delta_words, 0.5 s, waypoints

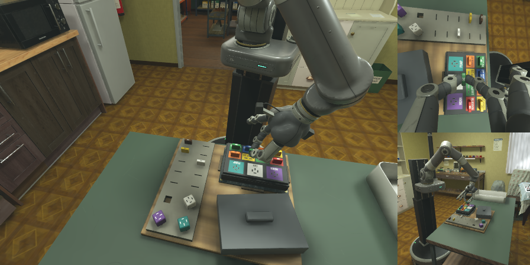R 168 444 406, -41 89 19, 25 -9 96, 2, tips 0 -14 175, 30 107 171, 0 11 178, -30 99 175. Base. Camera 580, -1 68 74, 100 1 0

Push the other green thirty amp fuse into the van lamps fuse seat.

R right 42 down 25 away 15 tipaway 0 close 2t500521490i500500500m500467481r500499501 B500500500
